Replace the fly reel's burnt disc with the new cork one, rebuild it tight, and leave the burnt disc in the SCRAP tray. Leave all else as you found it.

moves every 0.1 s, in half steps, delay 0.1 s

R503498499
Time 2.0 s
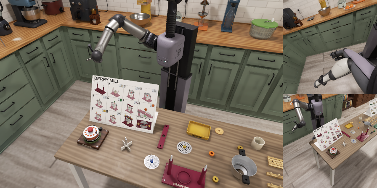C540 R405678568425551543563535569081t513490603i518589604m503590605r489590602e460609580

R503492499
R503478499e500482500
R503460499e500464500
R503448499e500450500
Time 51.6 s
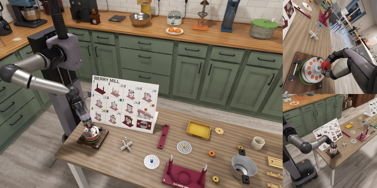C540 R425697422500600500558500419024t512520604i520556605m505557605r491537547e342621437

R529486499500520500500
R547486500500530500500
R558494500500536500500
R563506501500540500500t502516495i498493498
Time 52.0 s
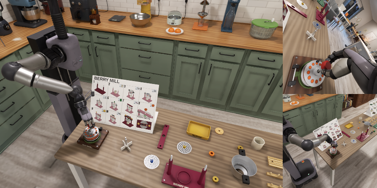C540 R428695421500600500550500413024t512520604i520556605m505557605r491537547e349617437

R564518502500542500500t503518494i498492498m500491497
R564528502500544500500t503520494i498491498m500490497
R564534502498544499500t503521493i499490497m499490496
R564540502498542499500
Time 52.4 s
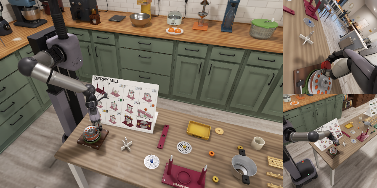C540 R440698421500600500526500403023t513521604i520557605m506557605r491537547e370613439

R564544502498542499500
R564546499500542500500
R563550501500542500500
R556562501499538497500
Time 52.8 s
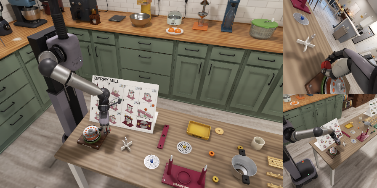C540 R451706420500600500499500400023t513521604i520556605m504557605r491537547e389618444

R547572503499532497500
R528572503498520499500
R512564503
R503548502
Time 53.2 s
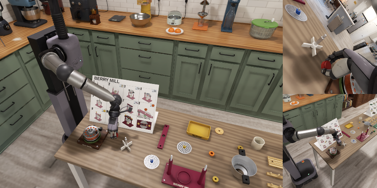C540 R460718420500600500478500402023t513521604i520556605m504557605r491537547e403631450

R499532502t501517495i498492498m501491497
Rt500513496i499493498m501493497
R499504502
Rm500493498
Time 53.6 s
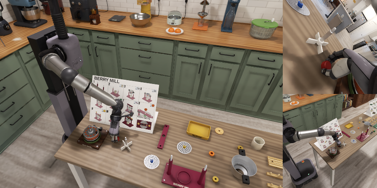C540 R461726420500600500478500403023t513521604i520556605m505557605r491537547e406636451

Ri499494498
hold
Rt501511498i499496499m500495499
Rt500504500i500498500m500498500
Rt500499500i500501500m500501500
Rt500498500i500502500m500502500
Rt500497500i500503500m500503500
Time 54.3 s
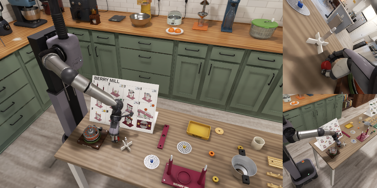C540 R460726420500600499478500403026t512519604i521557605m506558606r491537547e406636451

Rt500496500i500504500m500504500
Rt500494500i500506500m500507500r500499503
Rt501495500i500506500m500507500r501498505
Rt501498500m499506499r501498505
